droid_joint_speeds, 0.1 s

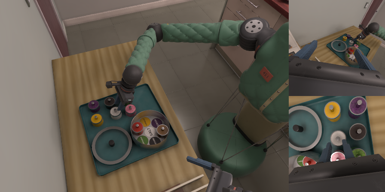R joints 64 51 -56 111 -122 92 53, 820 -294 96, 42 -3 -91, -6 -100 0, 32. L joints 61 52 -38 115 -91 51 -6, 791 175 340, 52 -79 -33, -84 -54 -3, 110. Torso joints 541. Camera 950 249 950, -26 -51 -82, -89 46 -1

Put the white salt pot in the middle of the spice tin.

[0.00, 0.01, 0.00, -0.02, 0.00, -0.01, -0.02, 0.71, 0.00, 0.00, 0.00, 0.00, 0.00, 0.00, 0.00, 0.00, -0.001]
